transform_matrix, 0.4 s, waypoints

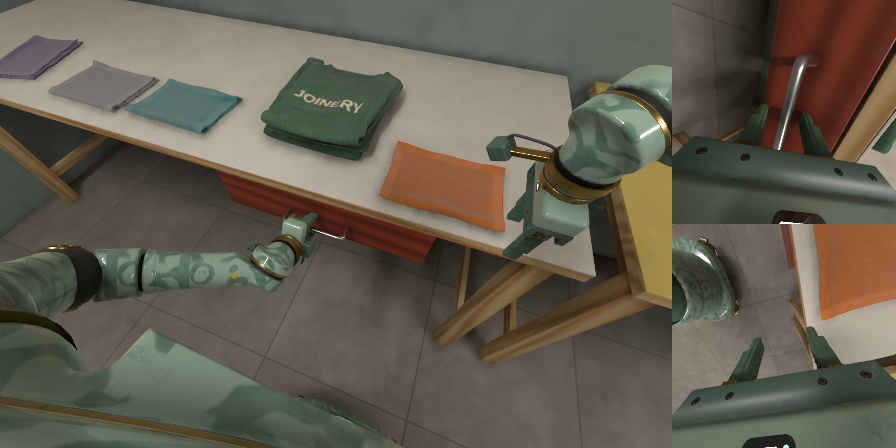R 492 -140 917, 8 0 -100, 100 0 8, 60. L 516 236 698, 86 1 -50, 50 0 86, 44. Base. Head 22 55. Camera 165 27 1286, 53 21 -82, 37 -93 0
right matrix: -0.004 0.997 0.079 0.492 1.000 0.004 0.000 -0.140 0.000 0.079 -0.997 0.917; gripper: 0.060
left matrix: -0.008 0.504 0.863 0.516 1.000 -0.005 0.012 0.236 0.010 0.863 -0.504 0.698; gripper: 0.044
base: 0.000 0.000 0.000
head: 0.383 0.961

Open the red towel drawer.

right matrix: -0.005 0.997 0.079 0.492 1.000 0.005 0.000 -0.140 0.000 0.079 -0.997 0.917
left matrix: -0.008 0.504 0.863 0.516 1.000 -0.005 0.012 0.236 0.010 0.863 -0.504 0.697; gripper: 0.005
head: 0.381 0.961
